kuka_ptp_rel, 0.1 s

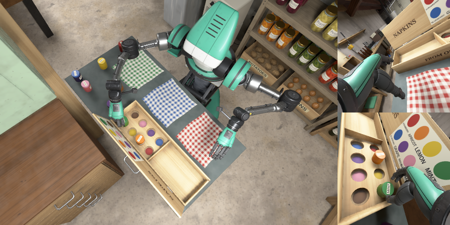R joints 104 43 -66 77 86 -73 -7, 681 -181 101, 1 0 -100, 78 63 1, 51, tips 15 14 125, 24 79 125, 6 79 126, -10 41 63, -22 40 57. L joints 70 99 -31 133 67 -60 51, 522 328 155, 34 2 -94, -94 -7 -35, 96, tips 15 12 123, 21 -106 124, 4 -106 125, -13 -107 122, -28 -104 102. Torso joints 112. Base. Camera 902 237 1264, -33 -18 -93, -59 81 5

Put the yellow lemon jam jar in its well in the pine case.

R: PTP_REL {A1 0.27, A2 0.00, A3 0.15, A4 -0.11, A5 0.12, A6 -0.37, A7 -0.05}
R: GRIP(55.7)
R: SET_thumb({thumb_x 0.1, thumb_y -5.3, thumb_z -0.1})
R: SET_index({index_x 0.0, index_y 4.8, index_z 0.0})
R: SET_middle({middle_x 0.3, middle_y 5.3, middle_z 0.0})
